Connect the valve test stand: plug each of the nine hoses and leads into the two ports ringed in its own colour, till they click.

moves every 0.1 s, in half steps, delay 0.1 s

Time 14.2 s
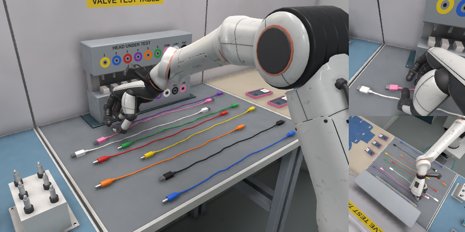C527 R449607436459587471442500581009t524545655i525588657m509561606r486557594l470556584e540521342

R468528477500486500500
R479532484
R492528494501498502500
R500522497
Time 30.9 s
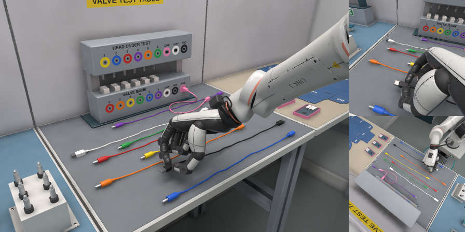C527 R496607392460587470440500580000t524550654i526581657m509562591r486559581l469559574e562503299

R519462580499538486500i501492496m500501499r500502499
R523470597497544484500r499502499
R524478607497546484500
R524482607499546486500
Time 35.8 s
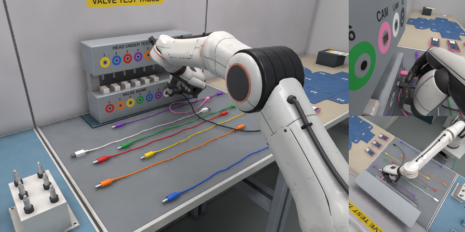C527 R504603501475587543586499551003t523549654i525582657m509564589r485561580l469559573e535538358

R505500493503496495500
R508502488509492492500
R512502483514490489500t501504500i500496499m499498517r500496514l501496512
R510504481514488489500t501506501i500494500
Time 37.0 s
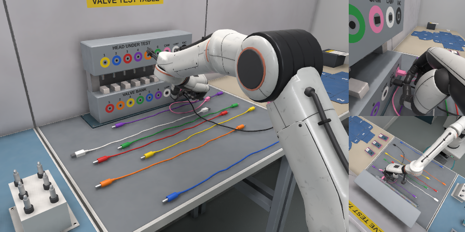C527 R506604498480583551579483559000t524556654i529576657m509562603r486557592l470556583e537530351

R483494511i503477485m500500495r500500496l501501496
R485494510m500500495r500501496
R489492506m500500496r500501496l501501497
R489490506m500500496r500501496l500501497
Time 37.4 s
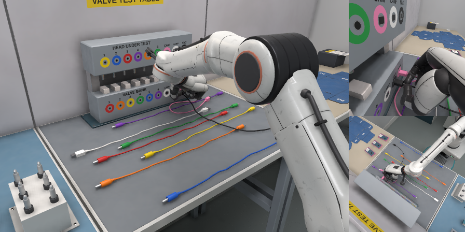C527 R505604499480583551579483558000t522557654i526576657m509561597r486558587l470557578e536531353

Rm500500496r500501496l500501497
Rm500500496r500501496l500501497
Rm500501496r500501497l500501497
R490492503t505521488m500501498
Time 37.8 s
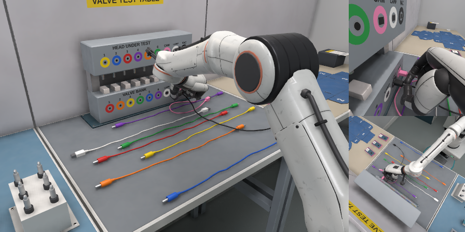C527 R505604499480583551579483558000t522557654i526576657m509561592r486559582l469558574e536531353

R494494499t504514492i503485490m500500502r500500502l501499502
R502498496t503500498i501501497m500499510r500497505l502496504
R504498492t502490500i498511499m500500509r500498508l501498507
R505496491t501487502i497513500m500500509l500499505
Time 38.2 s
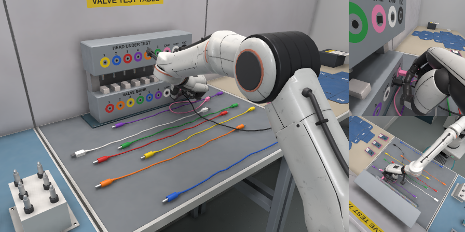C527 R506604499479583551579483559000t524556653i528578656m509561597r486557585l470556576e537531352

R508488488t500489502i498511501m500501507r500499505l500500504
R511480485t500496501i499503501m500500503r500500503
R516470479m500500502r500500503l500500503
R523460471t500501500
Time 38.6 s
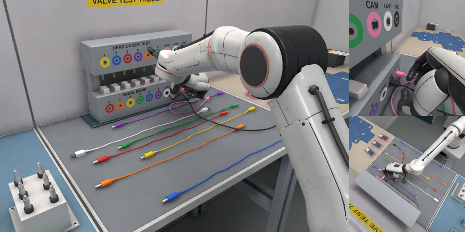C527 R507601496480583552579483559011t525544655i525589657m509562604r486556591l470555582e538528350

R531450459r499501502l500500503
R531448446497496500500
R501458432490478500500
R464472421481456502500
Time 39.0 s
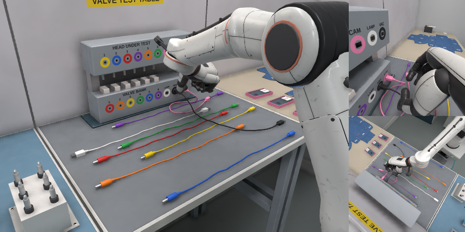C527 R513591486478584550577484562009t525545655i525589657m509561605r486557594l469555585e543519340

R435484421478448502500
R420494426480448501500
R413502429482448500500
R411506430484448500500
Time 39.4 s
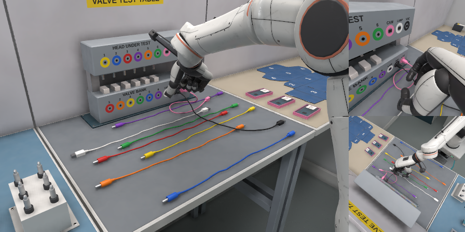C527 R497589468463589526549495587009t525545655i525589657m509561605r486557594l469555585e548512328

R407510429487446500500
R403512427490446500500
R403516427494444502500
R403520427495444504500
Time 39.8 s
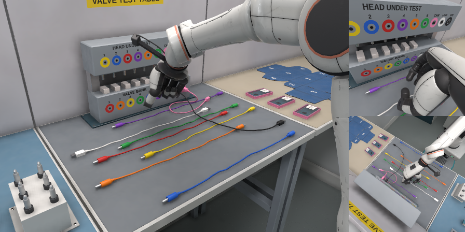C527 R476592452459591503511502599009t525545655i525589657m509561605r486557594l469555585e548511325

R405522426497444505500
R409524427499446508500
R414528431499448511500
R416534432497448513500
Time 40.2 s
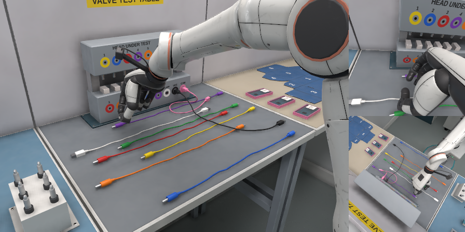C527 R456597435459590485470502596009t525545655i525589657m509561605r486557594l469555585e545511326

R426536442497452513500
R445534455498462510500
R467526473498476507500
R484514487
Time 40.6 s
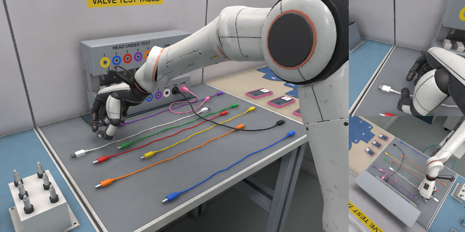C527 R442605422461588471442500581009t525545655i525589657m509561605r486557594l469555585e540515332

hold
R502500499
hold
hold
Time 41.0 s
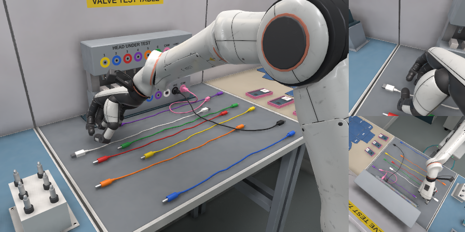C527 R440606422460587470440500580009t525545655i525589657m509561605r486557594l469555585e539516333

hold
R490504488
R477510475500498500500
R469518469
